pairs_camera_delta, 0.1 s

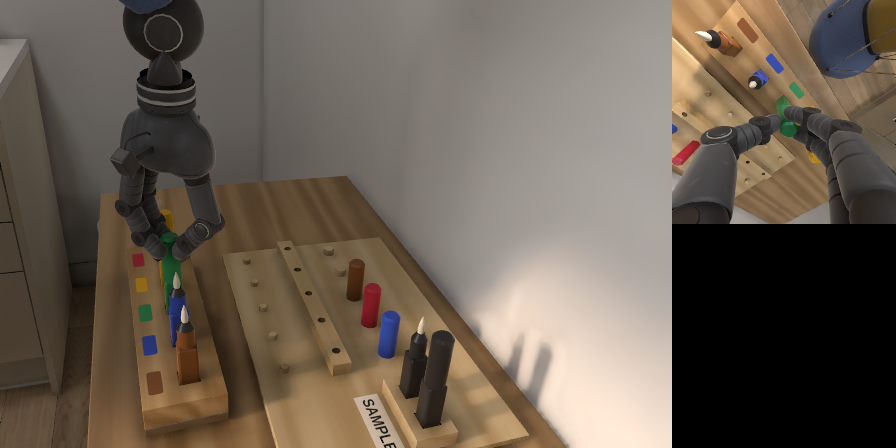R -201 23 714, -12 84 53, -91 -31 29, 6, tips 0 -14 174, 15 8 175, -15 20 178. Camera 517, 6 -88 -47

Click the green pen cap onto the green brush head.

position x=-2 y=+13 z=+5 rotation rx=+0.1 ry=+0.0 rz=+0.0 grip=-6 thumb thumb_x=+0 thumb_y=+15 thumb_z=-7 index index_x=+0 index_y=-3 index_z=-1 middle middle_x=+0 middle_y=-21 middle_z=-8
